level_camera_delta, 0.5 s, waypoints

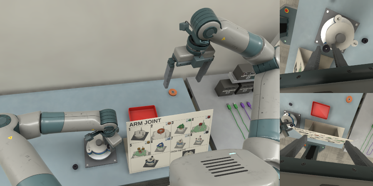R 220 609 514, 0 100 0, 96 0 29, 128. L -59 969 386, 0 100 0, -66 0 75, 37. Base. Camera 1079, 7 80 59, 100 -9 0

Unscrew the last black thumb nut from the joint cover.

R500500500 L500500499500391500463 B500500500
